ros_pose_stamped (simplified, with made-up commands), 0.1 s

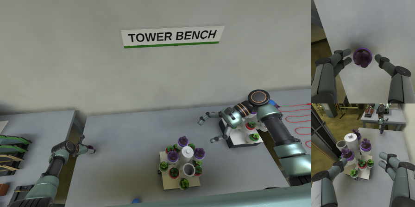R 383 -262 1079, -22 79 -57, 96 27 0, 75, tips 0 -47 146, 12 46 146, -12 46 147. L 473 400 750, 32 -11 -94, -33 -95 0, 56, tips 0 37 145, 12 -36 147, -12 -36 147. Base. Head -5 52. Camera 128 -7 1634, 61 -5 -79, -9 -100 0
right_pose: {position: {x: 0.3829, y: -0.2622, z: 1.0795}, orientation: {x: -0.537, y: -0.706, z: -0.279, w: 0.368}}
right_gripper: {position: 0.0754}
right_thumb: {thumb_x: 0.0000, thumb_y: -0.0469, thumb_z: 0.1455}
right_index: {index_x: 0.0115, index_y: 0.0456, index_z: 0.1465}
right_middle: {middle_x: -0.0115, middle_y: 0.0456, middle_z: 0.1468}
left_pose: {position: {x: 0.4734, y: 0.3996, z: 0.7504}, orientation: {x: 0.971, y: -0.163, z: 0.171, w: 0.029}}
left_gripper: {position: 0.0556}
left_thumb: {thumb_x: 0.0000, thumb_y: 0.0367, thumb_z: 0.1454}
left_index: {index_x: 0.0115, index_y: -0.0363, index_z: 0.1470}
left_middle: {middle_x: -0.0115, middle_y: -0.0356, middle_z: 0.1466}
base: {forward: 0.0000, left: 0.0000, turn_left: 0.000}
head: {pan: -0.088, tilt: 0.907}

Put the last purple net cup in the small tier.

right_pose: {position: {x: 0.3825, y: -0.2623, z: 1.0795}, orientation: {x: -0.537, y: -0.706, z: -0.279, w: 0.368}}
right_gripper: {position: 0.0759}
right_index: {index_x: 0.0115, index_y: 0.0461, index_z: 0.1465}
right_middle: {middle_x: -0.0115, middle_y: 0.0460, middle_z: 0.1468}
left_pose: {position: {x: 0.4732, y: 0.4003, z: 0.7485}, orientation: {x: 0.971, y: -0.163, z: 0.171, w: 0.028}}
left_gripper: {position: 0.0468}
left_thumb: {thumb_x: 0.0000, thumb_y: 0.0317, thumb_z: 0.1454}
left_index: {index_x: 0.0115, index_y: -0.0313, index_z: 0.1470}
left_middle: {middle_x: -0.0115, middle_y: -0.0306, middle_z: 0.1466}
